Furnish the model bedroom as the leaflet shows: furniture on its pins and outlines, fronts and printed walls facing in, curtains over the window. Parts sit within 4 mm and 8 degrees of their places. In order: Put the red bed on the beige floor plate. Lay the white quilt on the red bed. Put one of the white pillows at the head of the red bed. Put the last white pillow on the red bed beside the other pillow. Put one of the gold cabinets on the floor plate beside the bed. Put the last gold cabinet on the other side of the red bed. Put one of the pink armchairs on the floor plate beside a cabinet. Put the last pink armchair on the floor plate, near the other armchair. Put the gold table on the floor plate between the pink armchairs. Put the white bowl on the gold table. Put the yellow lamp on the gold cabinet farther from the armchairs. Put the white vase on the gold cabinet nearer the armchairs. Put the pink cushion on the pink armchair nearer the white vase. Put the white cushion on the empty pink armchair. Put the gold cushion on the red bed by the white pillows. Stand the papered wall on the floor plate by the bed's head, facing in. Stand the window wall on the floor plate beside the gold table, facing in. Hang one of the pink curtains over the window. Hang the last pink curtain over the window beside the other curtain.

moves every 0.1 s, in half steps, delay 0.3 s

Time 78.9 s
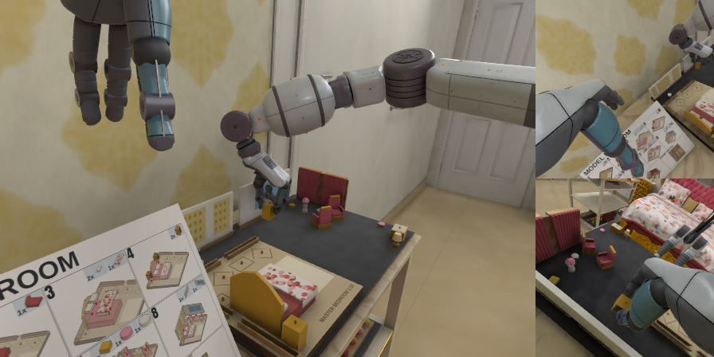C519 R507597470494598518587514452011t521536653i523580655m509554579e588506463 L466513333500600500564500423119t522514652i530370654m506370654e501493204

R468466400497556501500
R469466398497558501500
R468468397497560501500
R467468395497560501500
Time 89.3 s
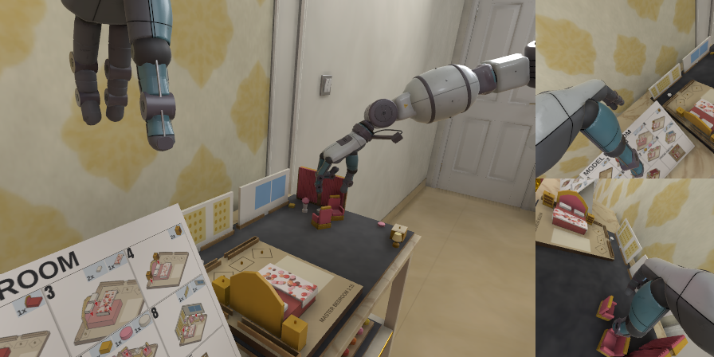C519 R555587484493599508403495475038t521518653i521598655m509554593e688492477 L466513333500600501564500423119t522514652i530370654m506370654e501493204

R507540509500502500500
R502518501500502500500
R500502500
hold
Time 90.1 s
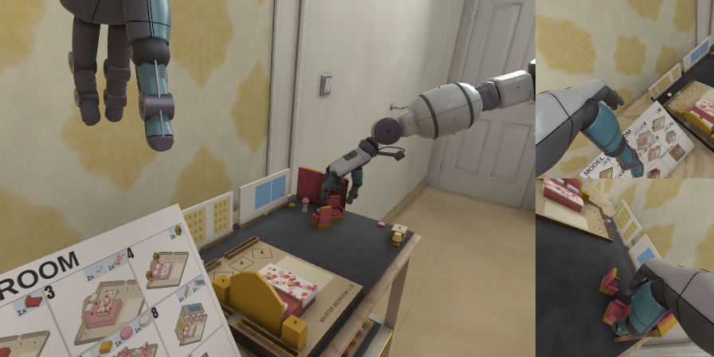C519 R562600493493599510402495481038t521518653i521598655m509554593e692501477 L466513333500600500564500423119t522514652i530370654m506370654e501493204

R500536500
R500522500502500501500
hold
hold
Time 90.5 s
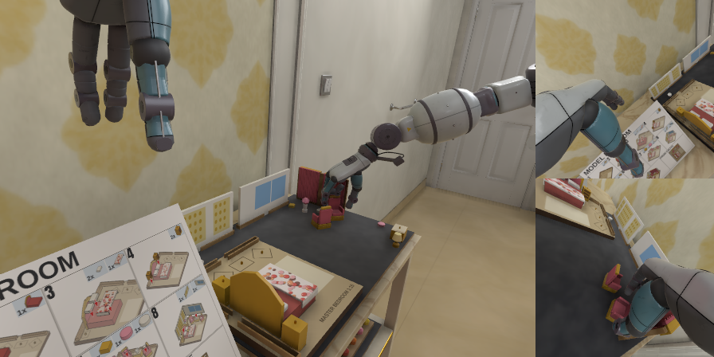C519 R562605493494599510402496482038t521518653i521598655m509554593e692505478 L466513333500600500564500423119t522514652i530370654m506370654e501493204

Rt500502500i500498500
Rt500506500i501495500
hold
Rt500505500i501494500
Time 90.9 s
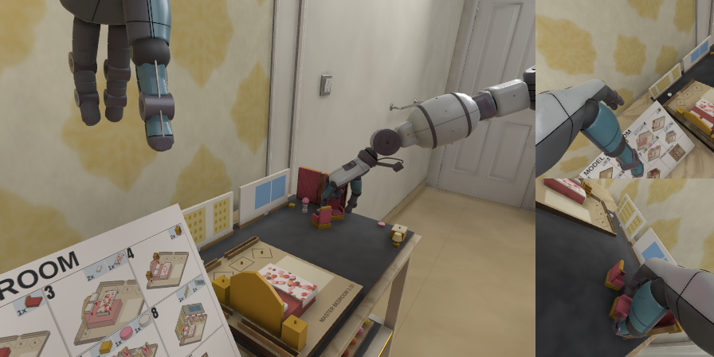C519 R562608493493599511402495482038t521518653i521598655m509554593e692506478 L466513333500600500564500423119t522514652i530370654m506370654e501493204

Rt500504500i500495500
Rt500504500i500495500
Rt500504500i500495500
Rt500505500i500499500
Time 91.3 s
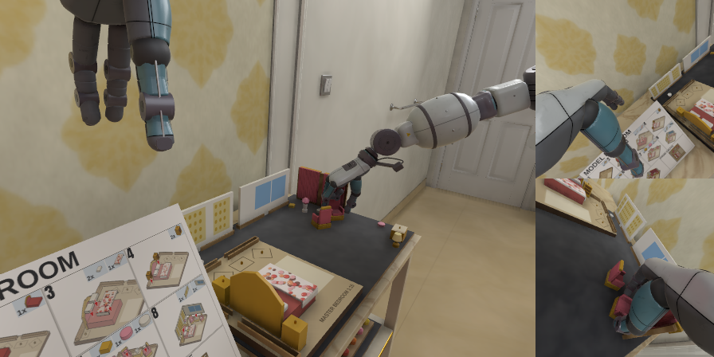C519 R562608493493599511402495482030t521523653i522593655m509554593e692506478 L466513333500600500564500423119t522514652i530370654m506370654e501493204

Rt501505499i501494499m500500499
Rt501511498i502488498m500500496
Rt501516496i502482496
Rm500500496
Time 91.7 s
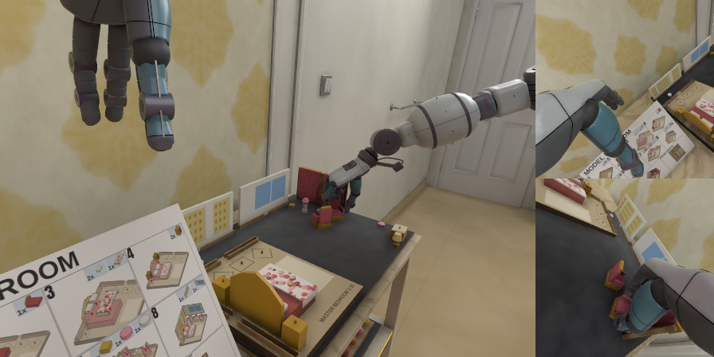C519 R562608493493599511402495482026t521526654i522590655m509554593e692506478 L466513333500600500564500423119t522514652i530370654m506370654e501493204

Rt501517496i502482496m500500496
Rm500500496
Rm500500496
hold
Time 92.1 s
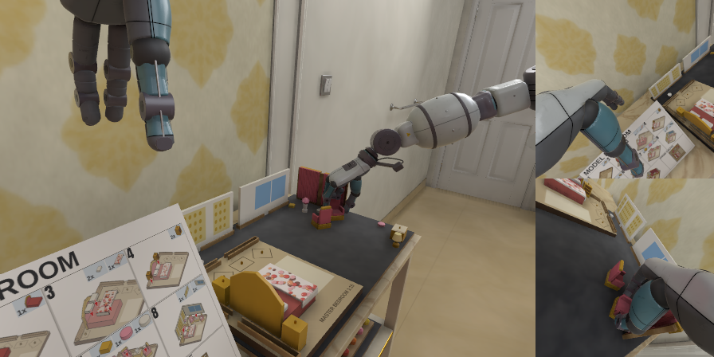C519 R562608493493599511402495482024t521527653i522588655m509555589e692506478 L466513333500600500564500423119t522514652i530370654m506370654e501493204

R500486500m500500496
R500462500
R495438497500498500500m500500496
R490426489500496500500
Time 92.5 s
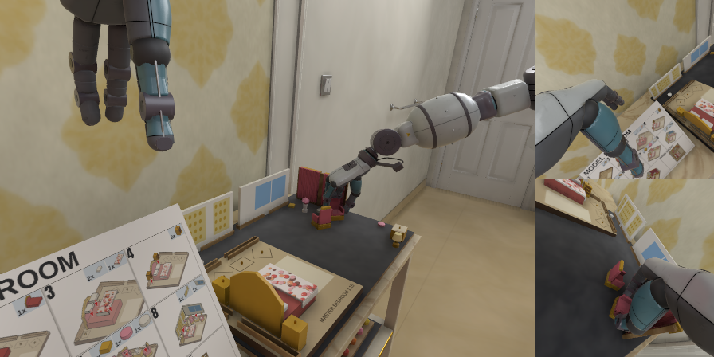C519 R562608493493599511402495482024t521527653i522588655m509555584e692506478 L466513333500600500564500423119t522514652i530370654m506370654e501493204

R480424479500490500500m500501498
R469430466500484500500
R454442452500476500500e463478508
R445456440498470499500
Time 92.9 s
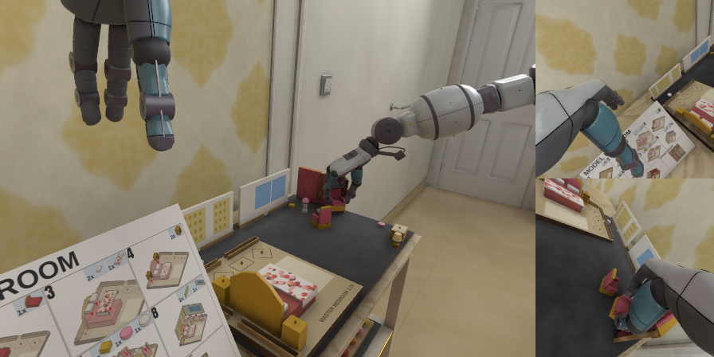C519 R561597492493599511402495481024t521527653i522588655m509555580e694503477 L466513333500600500564500423119t522514652i530370654m506370654e501493204

R436470432498466499500
R432478427500464500500
R429488423500462500500
R428494421498460499500
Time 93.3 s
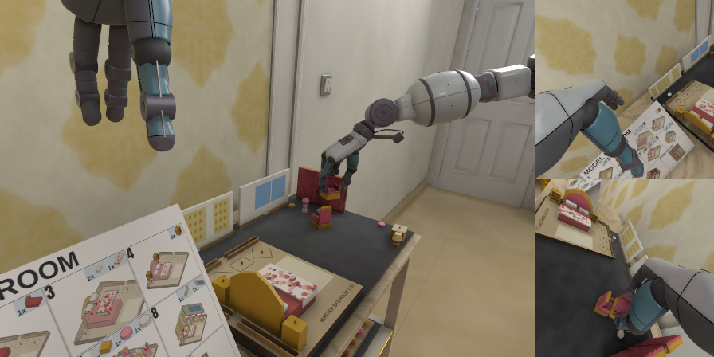C519 R553585483491599510406495466024t521527653i522588655m509556579e689499478 L467514333500600500564500423119t522514652i530370654m506370654e501493204

R425500419498460499500
R424504416500460500500e401514511
R424508416499460502500e398516507
R424506416499458502500e394518503
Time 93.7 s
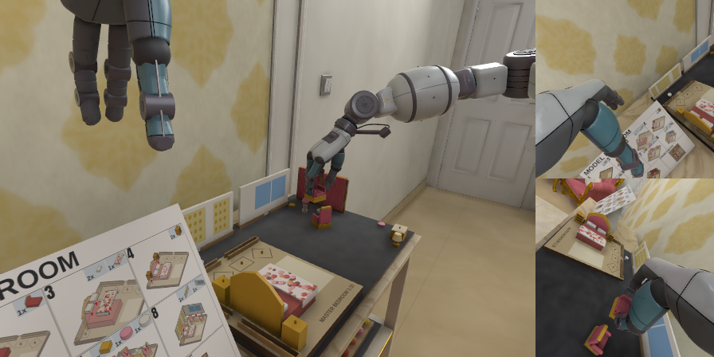C519 R539582467489599508418496442024t521527653i522588655m509556579e673500482 L466513333500600500564500423119t522514652i530370654m506370654e501493204

R424512416498458499500
R420506416500458500500
R423510415500460500500
R423510415499460502500
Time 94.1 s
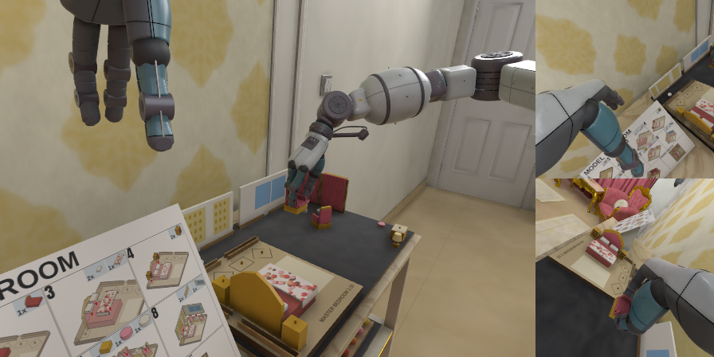C519 R524583450488599504438496421024t521527653i522588655m509556579e652503483 L466514333500600500564500423119t522514652i530370654m506370654e501493204

R423510415499460502500
R424510416500460500500
R425512419502460501500
R428518421502462501500
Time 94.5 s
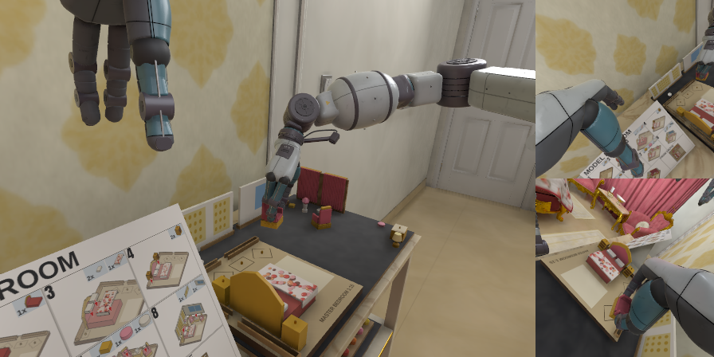C519 R508585433487599500464495407024t521527653i522588655m509556579e628509481 L466513333500600500564500423119t522514652i530370654m506370654e501493204

R436530427500466500500
R442542438500470500500e408530448
R457552454500476500500
R475554471502486501500
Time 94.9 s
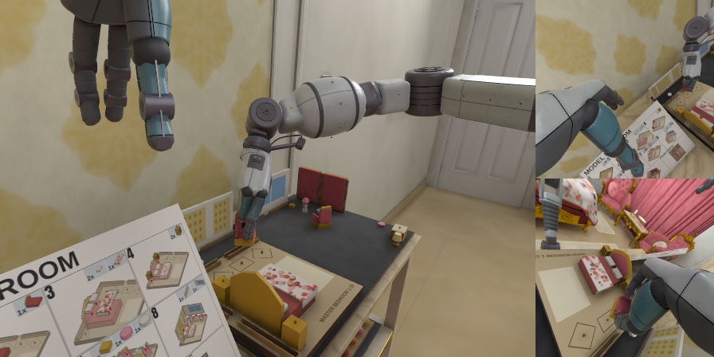C519 R493588416487599496491495401024t521527653i522588655m509556579e604515472 L466513333500600500564500423119t522514652i530370654m506370654e501493204

R491544488502494501500
R497520498
R500504500
hold
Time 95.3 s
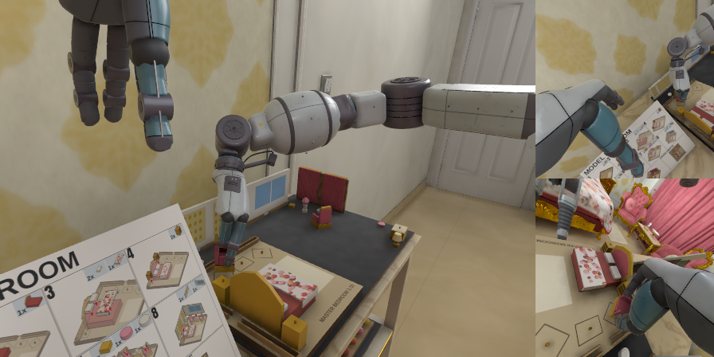C519 R484597405489599494508495400024t521527653i522588655m509556579e588521463 L466514333500600500564500423119t522514652i530370654m506370654e501493204

hold
hold
R502504501497498501500
R503508502496498500500
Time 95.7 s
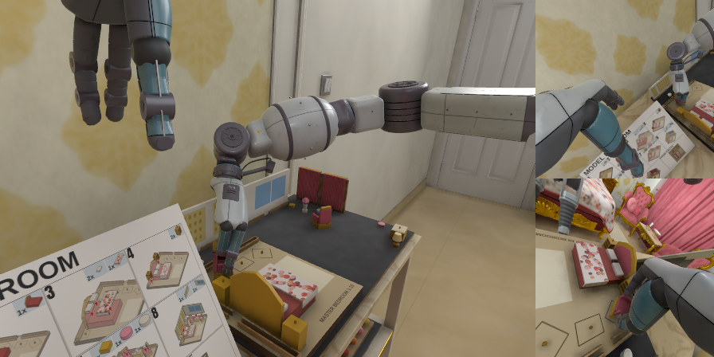C519 R483600405488599495509496401024t521527653i522588655m509556579e588523463 L466513333500600500564500423119t522514652i530370654m506370654e501493204

R502510504
R499508502
R500508500
R500510500
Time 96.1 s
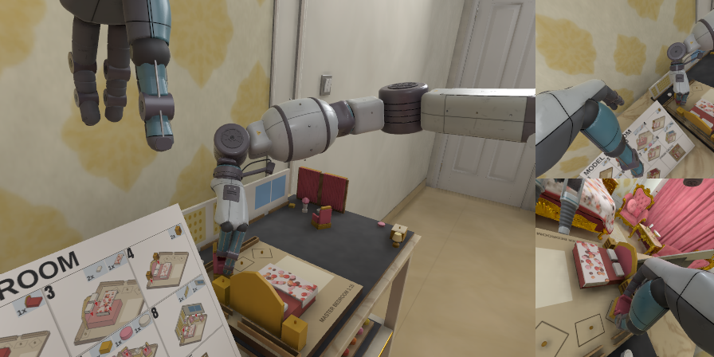C519 R484601405488599493510494401024t521527653i522588655m509556579e588524463 L466513333500600500564500423119t522514652i530370654m506370654e501493204

R500510500500498500500
R500510500
hold
hold
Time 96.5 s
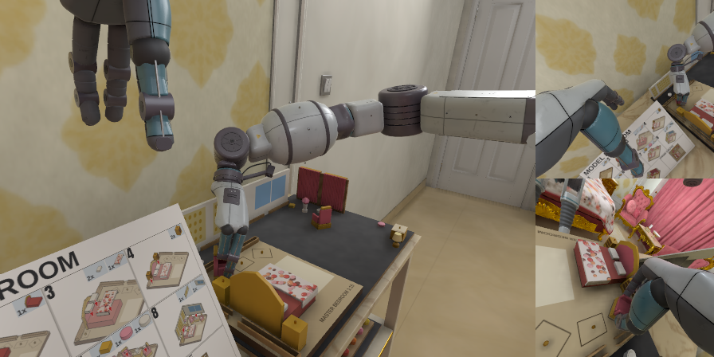C519 R484603405488599493510494401024t521527653i522588655m509556579e588525463 L466513333500600500564500423119t522514652i530370654m506370654e501493204

R500500500
hold
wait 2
Rt501510498i502489498
Rt500502500i500498500
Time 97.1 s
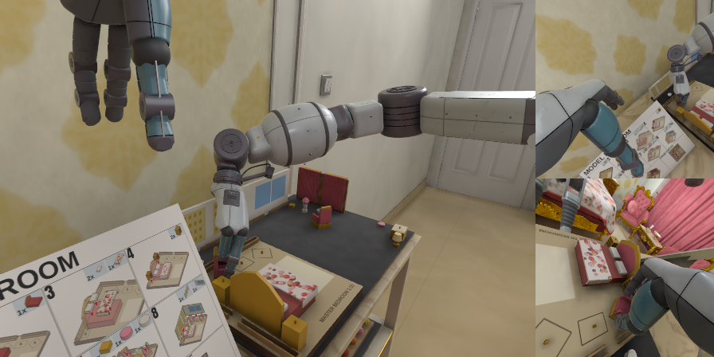C519 R484603405488599493511494401024t521527653i522588655m509556579e588526462 L466513333500600500564500423119t522514652i530370654m506370654e501493204

Rt500499500i500501500
hold
Rt500499500i500501500
hold
Rt500496500i499504500
Rt500494500i499506500m500499506
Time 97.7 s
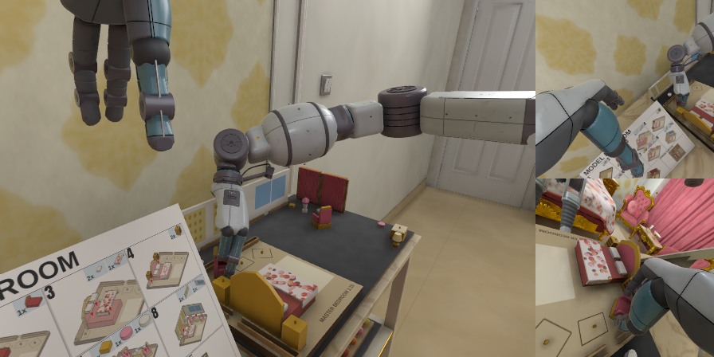C519 R484603405488599492511494401027t521525653i522590655m509556579e588526462 L466513333500600500564500423119t522514652i530370654m506370654e501493204

Rt500495500m500498509
Rt500498500i500502500m500499510
Rm500500507
Rm500501505
R500492500
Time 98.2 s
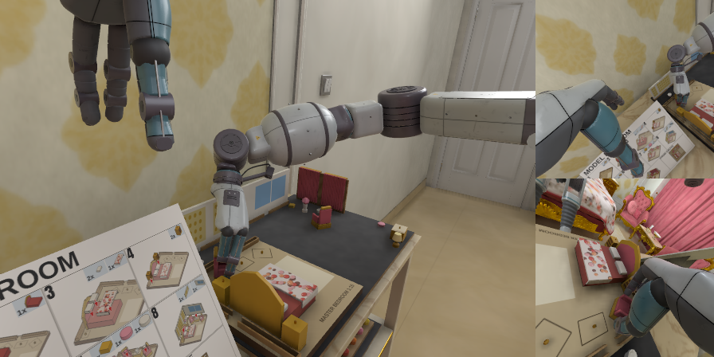C519 R484603405488599492511494401034t521520653i521596655m509554586e588526462 L466513333500600500564500423119t522514652i530370654m506370654e501493204

R502470504500502500500m500500502
R511450513500508500500t500498500i500502500
R528440535501516498500
R547446554499526497500i500502500
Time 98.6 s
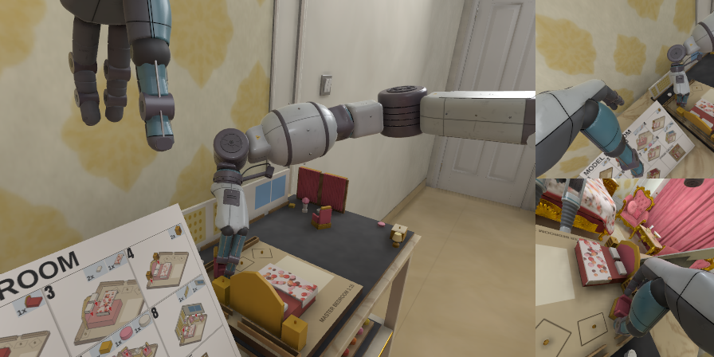C519 R484602405488599492511494401034t521520653i521596655m509555592e588526462 L466513333500600500564500423119t522514652i530370654m506370654e501493204

R561456571499534497500
R569472580499538497500
R572482587499540495500
R575492589499542495500
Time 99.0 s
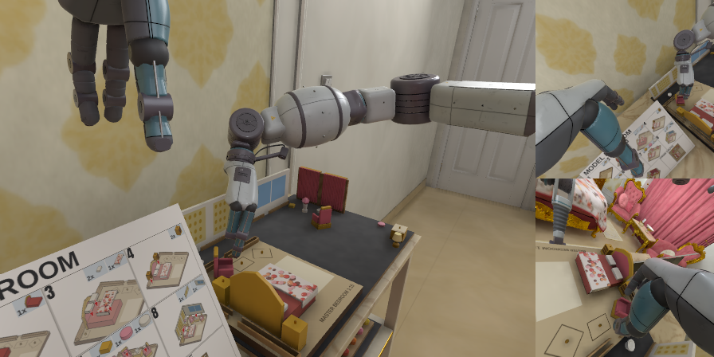C519 R490591413489599495497494400037t521519653i521598655m509554592e596518468 L466513333500600501564500423119t522514652i530370654m506370654e501493204

R575494589499544495500e614472535
R577492590498544496500e620470529
R577492590498544496500
R577494590498544496500
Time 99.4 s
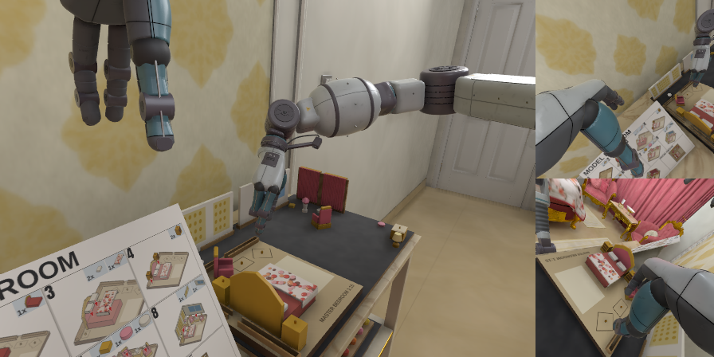C519 R505588431490600498468495405037t521519653i521598655m509554592e619513478 L466513333500600501564500423119t522514652i530370654m506370654e501493204

R577494590498542496500
R577496590498542496500
R574498588498542496500
R571504584498542496500
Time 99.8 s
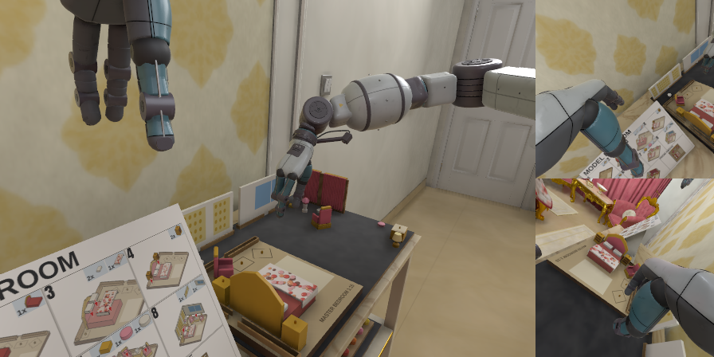C519 R521587449493600499440494420037t521519653i521598655m509554592e643507483 L466513333500600501564500423119t522514652i530370654m506370654e501493204

R568512582498540496500e586488493
R565524575498536496500e572492492
R557536569498532496500
R546552552498526496500
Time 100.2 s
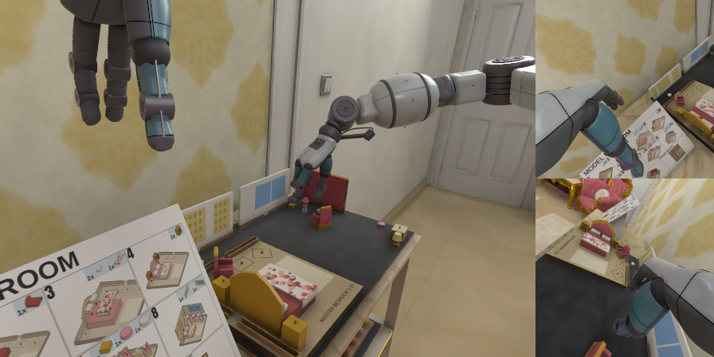C519 R536587466495600498419495441037t521519653i521598655m509554592e664505483 L466513333500600501564500423119t522514652i530370654m506370654e501493204

R528556535498516499500
R515552518500508500500
R506532506
hold
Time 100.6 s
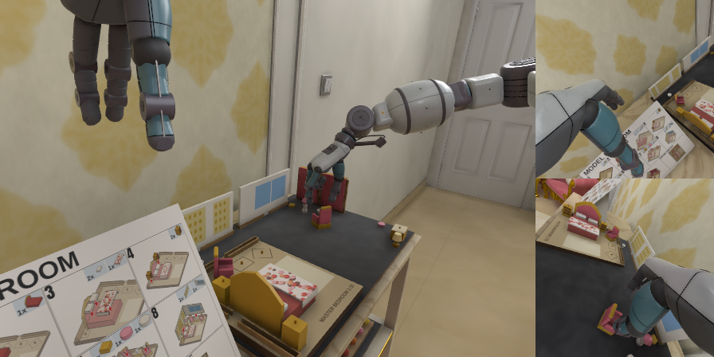C519 R546595479496600497409495459037t521518653i521598655m509554592e676505482 L466513333500600501564500423119t522514652i530370654m506370654e501493204

hold
hold
R500516500501502498500
R499532502
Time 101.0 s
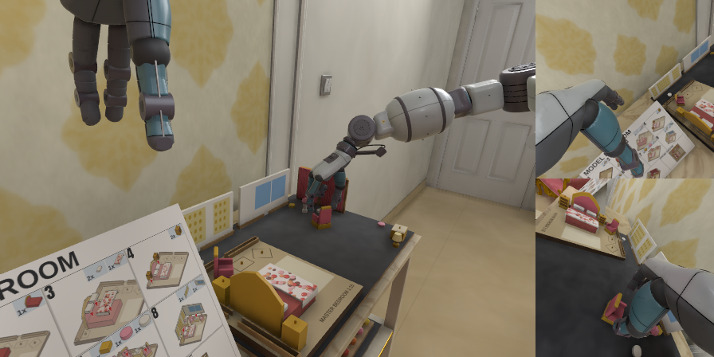C519 R547600481496600497408495461037t521518653i521598655m509554592e677509482 L466513333500600500564500423119t522514652i530370654m506370654e501493204

R498542499
R500536500
R500522500
hold
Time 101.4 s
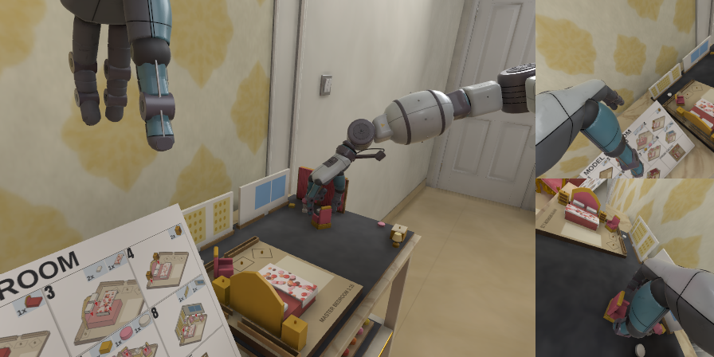C519 R547604481497600498408496462037t521518653i521598655m509554592e676509482 L466513333500600500564500423119t522514652i530370654m506370654e501493204

R500500500
Rt500502500i500498500
Rt500506500i500495500
Ri500495500
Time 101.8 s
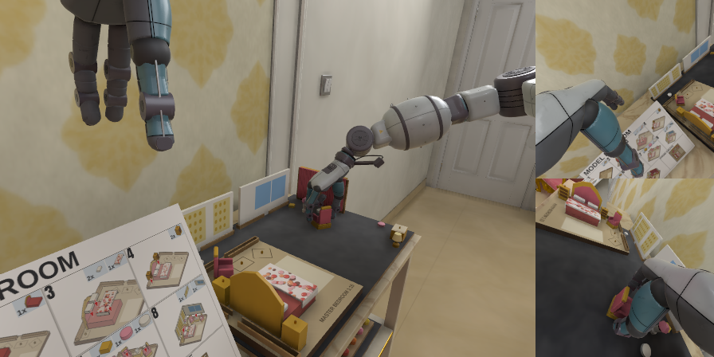C519 R547608481497600498408496462037t521518653i521598655m509554592e675512482 L466513333500600500564500423119t522514652i530370654m506370654e501493204

Ri500494500
Rt501504500i501494500
Ri501494500
Rt501503500i501494500
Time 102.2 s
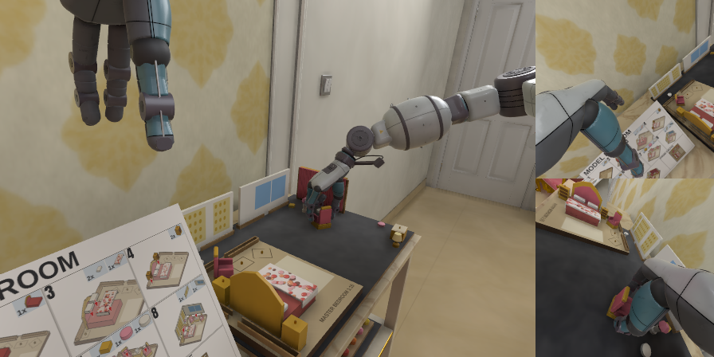C519 R547608481497600498408496462030t521523653i521593655m509554592e675512482 L466513333500600500564500423119t522514652i530370654m506370654e501493204

Ri500496499
Rt500508499i501491498m500500497
Rt501515497i502485496m500499496
Rt501517497i502485497
Rt501518497i502484497m500500496
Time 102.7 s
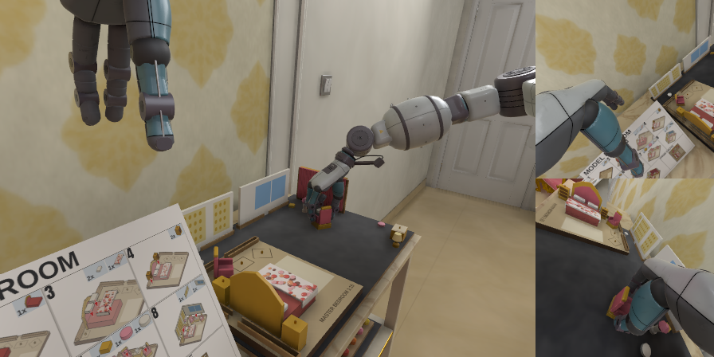C519 R547608481497600498408496462026t522525653i522588655m509554592e675512482 L466513333500600500564500423119t522514652i530370654m506370654e501493204

Rt501517497m500500496
Rm500500496
Rm500500496
hold
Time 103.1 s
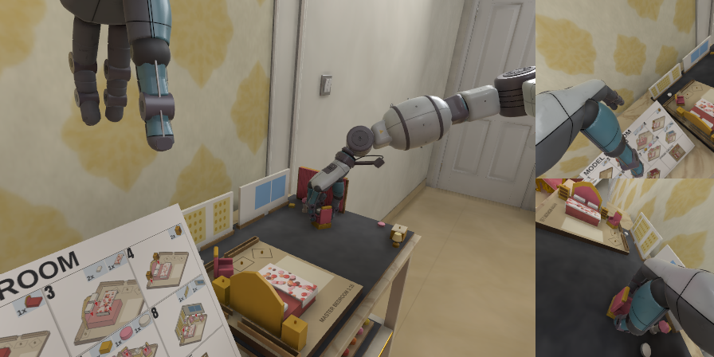C519 R547608481497600498408496462024t521526653i522587655m509553588e675512482 L466513333500600500564500423119t522514652i530370654m506370654e501493204

R497488498502494501500m500500496
R490466489502484501500
R480452479500464500500
R469458466500444500500m500501498
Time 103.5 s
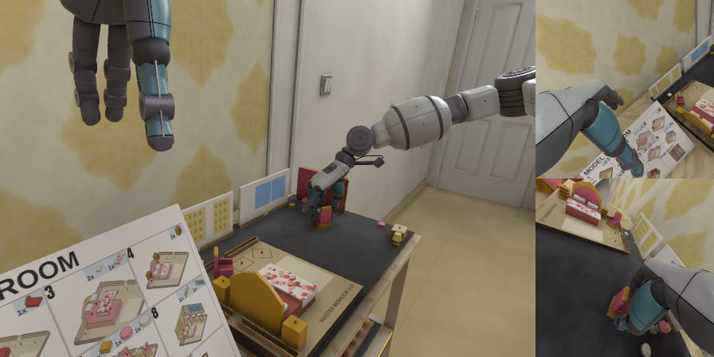C519 R547608481497600498408496462024t521526653i522587655m509554583e675512482 L466513333500600500564500423119t522514652i530370654m506370654e501493204

R460472458498430499500
R455482455499424497500e395514508
R453486454499422497500e384506504
R454490452501422498500
